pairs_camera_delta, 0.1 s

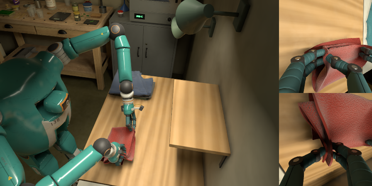R -87 312 1023, 27 41 87, 8 -91 41, 1, tips 0 -7 142, 12 11 146, -12 12 146. L -46 197 1143, 10 97 22, -26 24 -94, 0, tips 0 8 143, 12 -9 145, -12 -8 145. Base. Camera 1783, 3 -75 -66

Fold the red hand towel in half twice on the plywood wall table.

R: position x=+12 y=+7 z=-7 rotation rx=+0.0 ry=+0.7 rz=+0.7 grip=-1 thumb thumb_x=+0 thumb_y=+19 thumb_z=-11 index index_x=+0 index_y=-20 index_z=-10 middle middle_x=+0 middle_y=-21 middle_z=-10 | L: position x=+16 y=+7 z=-8 rotation rx=-0.3 ry=+0.8 rz=-0.2 thumb thumb_x=+0 thumb_y=-22 thumb_z=-13 index index_x=+0 index_y=+20 index_z=-10 middle middle_x=+0 middle_y=+18 middle_z=-9 | base forward=-14 left=-1 turn_left=+0.7
